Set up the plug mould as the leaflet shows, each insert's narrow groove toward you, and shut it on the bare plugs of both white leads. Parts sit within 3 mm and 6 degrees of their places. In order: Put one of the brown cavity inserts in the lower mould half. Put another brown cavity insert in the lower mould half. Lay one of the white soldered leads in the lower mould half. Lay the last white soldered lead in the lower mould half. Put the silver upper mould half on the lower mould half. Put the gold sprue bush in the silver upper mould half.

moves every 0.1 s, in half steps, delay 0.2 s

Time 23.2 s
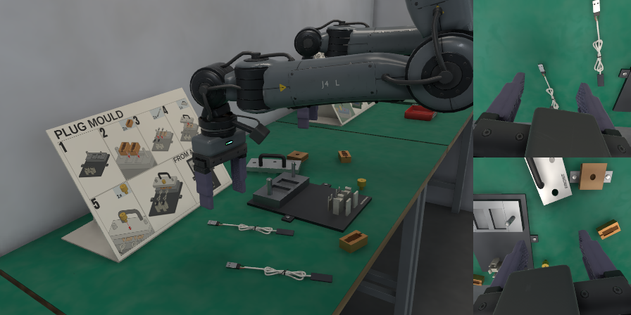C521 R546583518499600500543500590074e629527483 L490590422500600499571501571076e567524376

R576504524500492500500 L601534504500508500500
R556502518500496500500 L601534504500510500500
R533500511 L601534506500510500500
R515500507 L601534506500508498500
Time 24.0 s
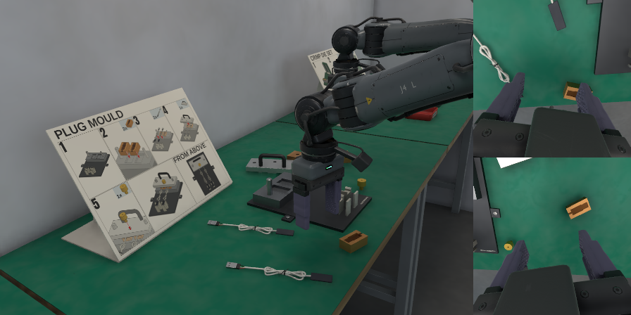C521 R570584526500600500536500593074e639523469 L536605424500600500580500560076e574513352

L538514503500502500500
hold
R500500500500498500500 L502500500
hold
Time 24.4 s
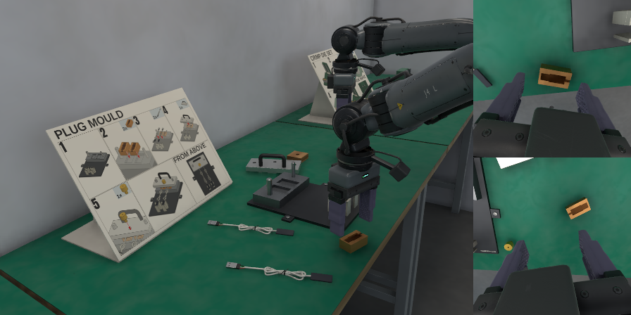C521 R570584526500600500536500593074e639523469 L551610425500600500582500557076e573512351

hold
L502516500
L504532500
L502536502
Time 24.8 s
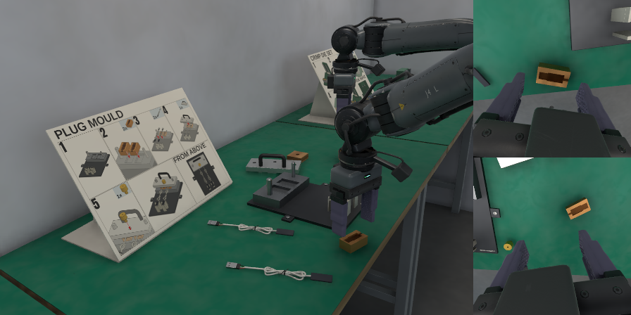C521 R570584526500600500535500594074e639523469 L551610425500600500582500557076e573512350

L500532502500500500487
L500522500
L502512500
L500506500
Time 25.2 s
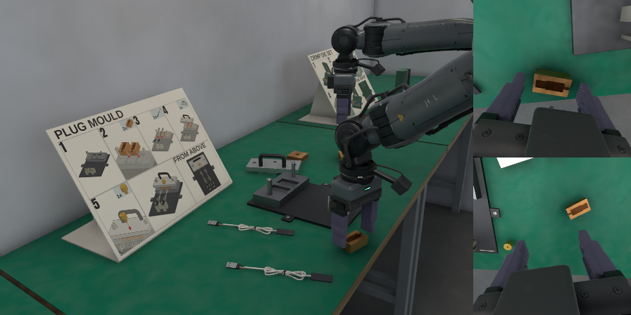C521 R570584526500600500535500594074e639523469 L551617425500600500582500557076e575514354

hold
hold
L500500498500500500475
hold
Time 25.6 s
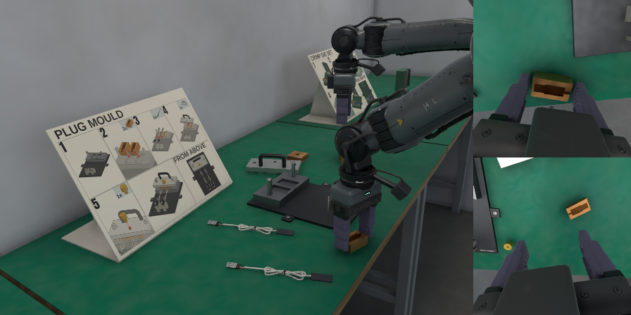C521 R570584526500600500535500594074e639523469 L552619425500600500582500557063e575514355

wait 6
L500500498
hold
hold
L500472500
L498444506500502500500
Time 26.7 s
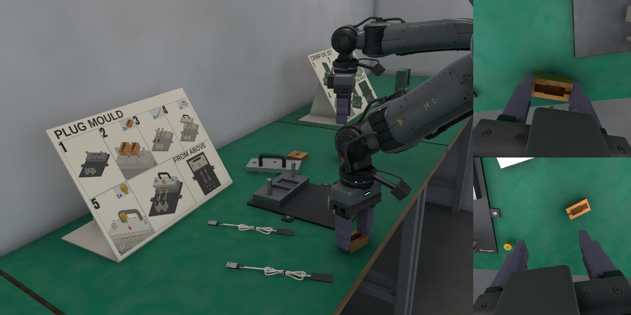C521 R570584526500600500535500594074e639523469 L551619425500600500582500557052e575514355

R500500498 L493432535500512500500
L487434563500526500500
L479450584500542500500
L474472594500554500500
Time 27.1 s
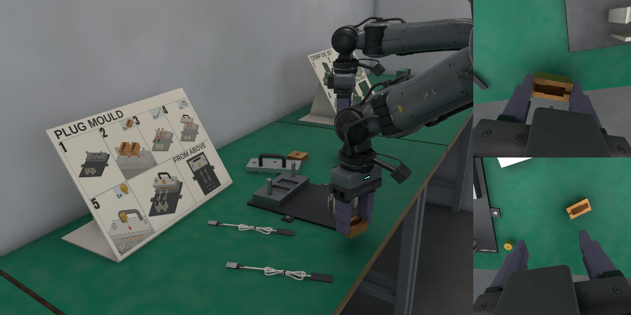C521 R570584525500600500535500594074e639523469 L551609427500600500584500554052e571514352

L468488599500560500500
L462494597500564498500
L451496592500564498500
L443498587500564500500
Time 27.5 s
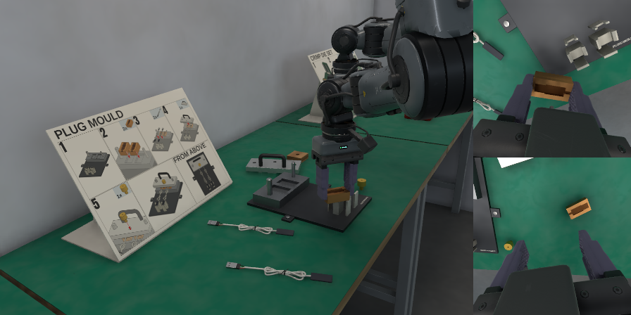C521 R570584525500600500535500594074e640522469 L545602447499600500598501518052e553523363

L434500582502564500500
L430502576502560500500
L429512568500550500500
L433522560500540500500
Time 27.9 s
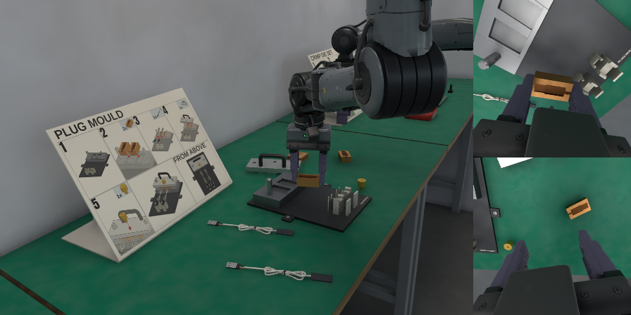C521 R570584525500600500535500594074e640522469 L533602467500600499595500468052e549527381

L455530538502524500500
L479534516502510502500
L496522502
hold
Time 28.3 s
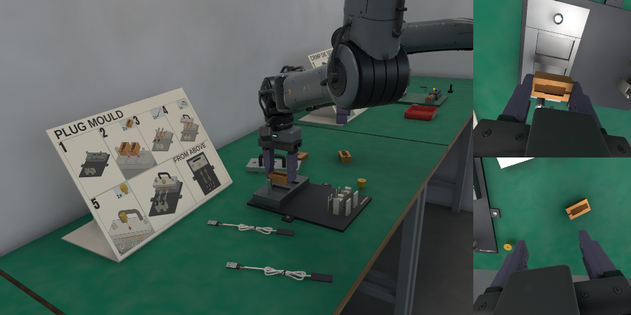C521 R570584526500600500535500594074e640522469 L519607480500600500581500441052e544528396

L498498502
hold
hold
L502502500
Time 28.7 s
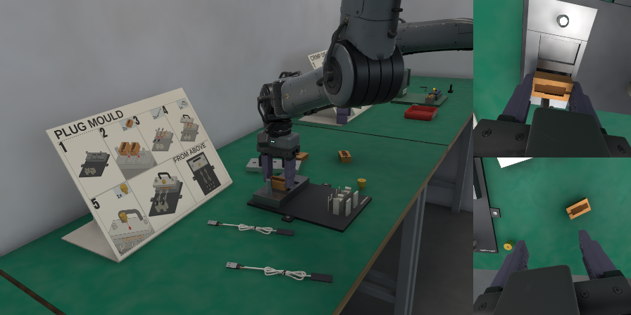C521 R570584525500600500535500594074e639522469 L519610480499600500580500440052e543528397

L502508500
L502510500
L500510500
L500512500
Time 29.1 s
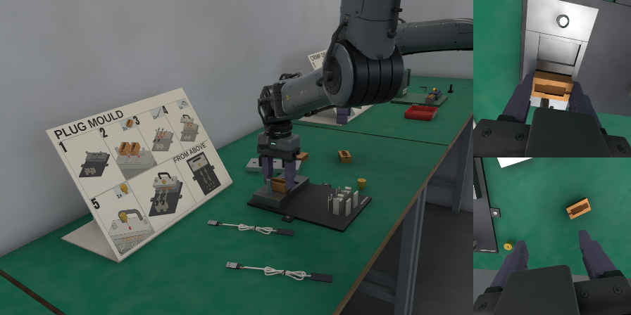C521 R570584525500600500535500594074e639522469 L519612480499600500580500440052e543528397

L500510498
L502504498
hold
L500502498498500500500
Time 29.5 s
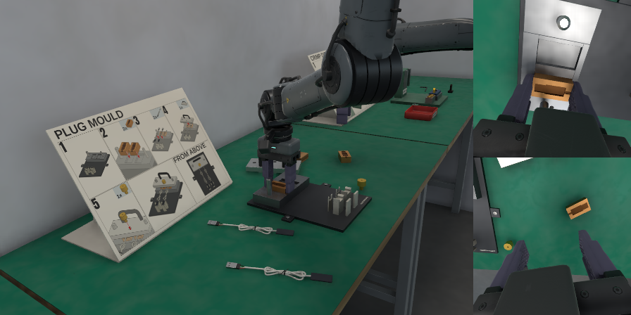C521 R570584525500600500535500594074e639522469 L519614480500600500580500440052e542528398

hold
hold
L500504498500500500513
hold
hold
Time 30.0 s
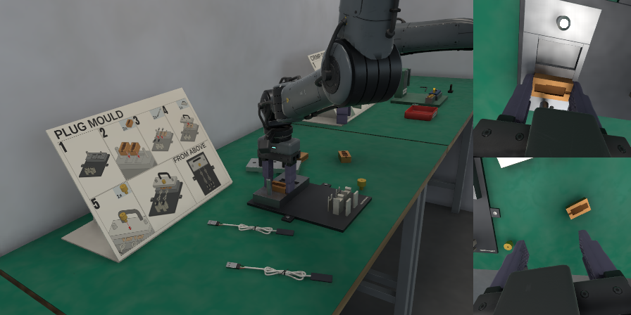C521 R570584525500600500535500594074e639522469 L519614480500600500580500440052e542528398

hold
hold
hold
hold
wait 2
